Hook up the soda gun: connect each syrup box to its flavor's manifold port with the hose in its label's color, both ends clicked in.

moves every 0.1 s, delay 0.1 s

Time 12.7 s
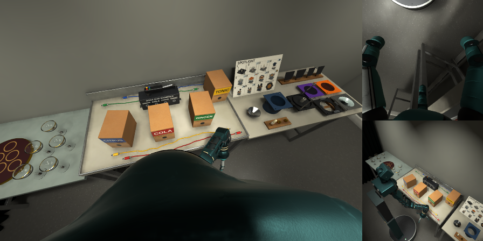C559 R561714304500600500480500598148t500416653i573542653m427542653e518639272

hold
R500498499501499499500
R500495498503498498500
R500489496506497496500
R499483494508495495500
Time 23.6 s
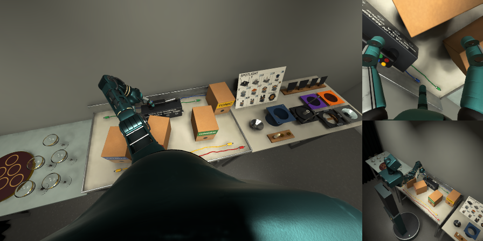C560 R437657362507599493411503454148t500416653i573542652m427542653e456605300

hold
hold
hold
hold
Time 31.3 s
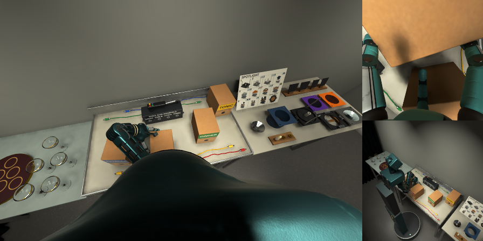C559 R449676319510599498434506425119t500407650i571541653m476514652e477642264

R506502485499500500500
R506502485499500500500
R506502486
Rt500511504i504502499
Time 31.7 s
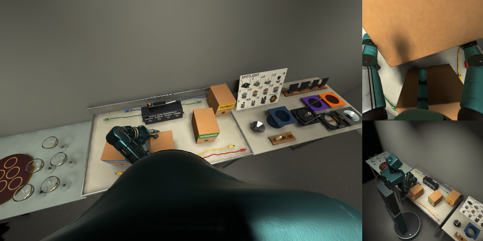C560 R450676315510599498437505423119t500405649i570541653m476514652e479643261

Rt500516505i506504498
Rt500520505i508505497
Rt500520505i509505496
Rt500517505i508505495
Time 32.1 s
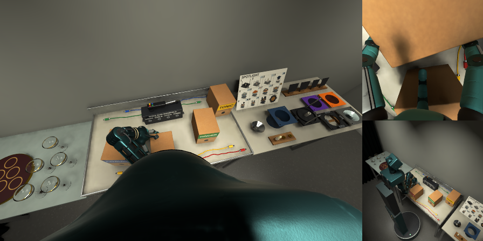C560 R450676315510599498437505423116t500414651i574543653m476514652e479643260

Rt500511505i506503495
hold
hold
R500501498t500495499i493496505
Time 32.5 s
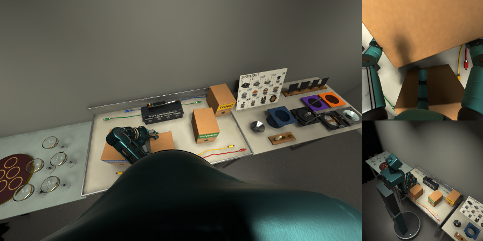C559 R450676315510599499436506423117t500416653i577545649m476514652e479643260

R496498503499502500500i490494507
R494486506501502501500t500494498i491495506
R494473508503501502500t500494498
R496470505508501505500t500501500
